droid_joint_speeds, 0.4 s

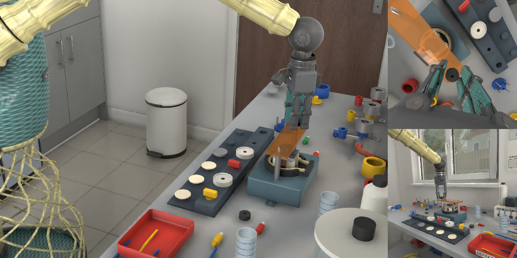R joints 125 -15 -27 69 34 -65 151, 932 -232 161, 0 1 -100, -15 99 1, 33. Torso joints 554. Camera 680 -1482 747, -1 90 -45, 100 2 1

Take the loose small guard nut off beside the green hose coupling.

[0.07, 0.16, 0.28, -0.01, -0.35, 0.09, -1.27, 0.85, 0.000]
